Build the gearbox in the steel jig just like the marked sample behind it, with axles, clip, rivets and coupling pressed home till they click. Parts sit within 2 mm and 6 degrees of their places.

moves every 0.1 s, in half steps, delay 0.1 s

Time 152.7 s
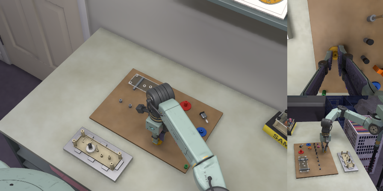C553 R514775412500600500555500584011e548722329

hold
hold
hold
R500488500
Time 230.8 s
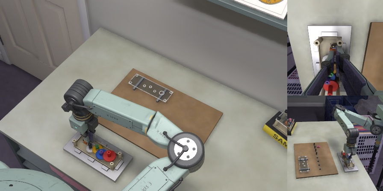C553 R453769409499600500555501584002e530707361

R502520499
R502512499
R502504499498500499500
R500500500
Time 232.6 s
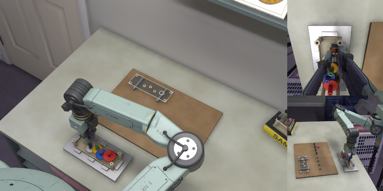C553 R453768409499600499555501584015e529707361

R521450523500500500540
R542456546500500500540
R560476568499500498537
R571494578
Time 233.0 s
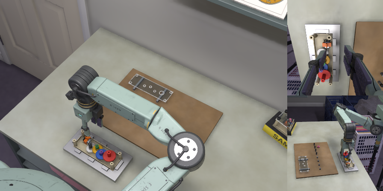C553 R461758418499600499555501584051e529704360

R572506582
R575508583
R575510583
R575510585
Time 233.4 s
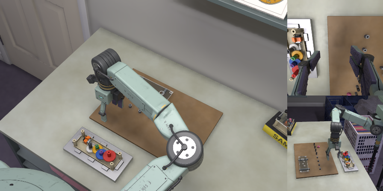C553 R475759434499600499555502584070e529707361

R572510582
R575510585
R575510585
R572510582
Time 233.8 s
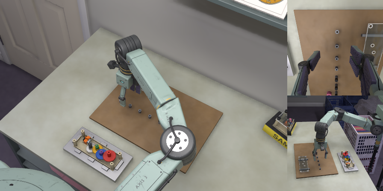C553 R491761451499600498555502584070e525710368

R565512575
R559518569503500497500
R549526557
R537532544
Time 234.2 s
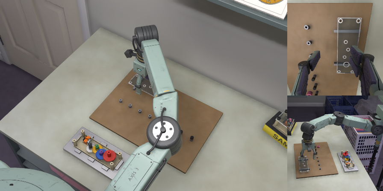C553 R504764466499600499555502584070e516714377

R523536529
R511532516
R504522507
hold
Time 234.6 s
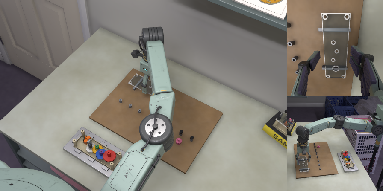C553 R509771471499600499555501584070e511719382

hold
hold
hold
R500506500
R500514500
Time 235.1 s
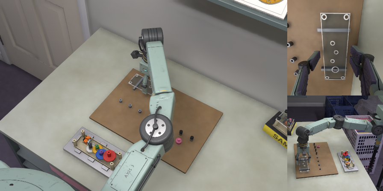C553 R509771472500600500555500584070e511719382

R500518500
R500516500
hold
R502504499
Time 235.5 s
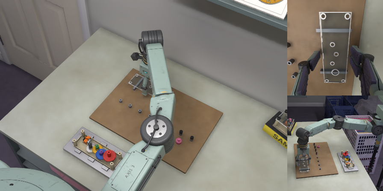C553 R508774472500600500555500584070e512720382

hold
hold
hold
R500500500502500499460
R500500500502500499460
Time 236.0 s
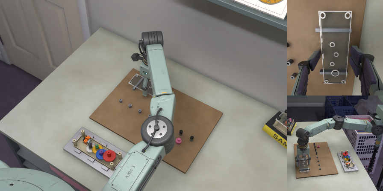C553 R509775472500600500555500584070e512721382

R500498500500500500460
R498498501498500501460
R498500501500500500490
R500500500500500500490
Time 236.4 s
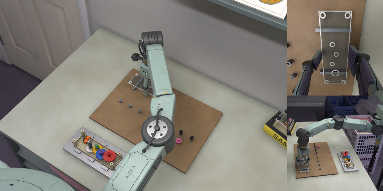C553 R509775472500600500555500584059e512720382

R502500499500500500490
hold
R500488500
R499466498
